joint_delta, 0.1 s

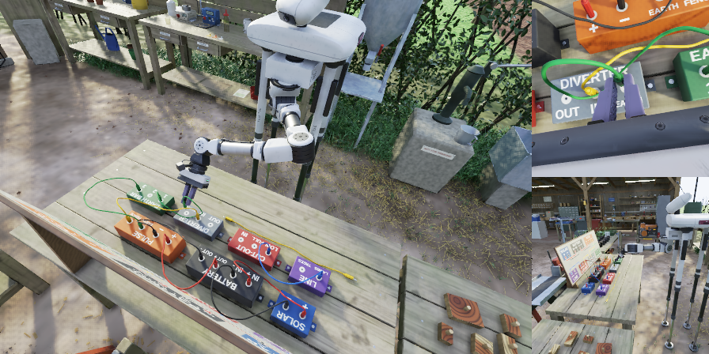R joints -37 97 102 121 -46 -75 -93, 774 -153 104, 67 1 -74, 0 -100 -1, 11. Torso joints 662. Base. Camera 1208 311 854, -67 -24 -71, -42 90 9

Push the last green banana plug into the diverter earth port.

R507476530499538501482489 T508 B500500500
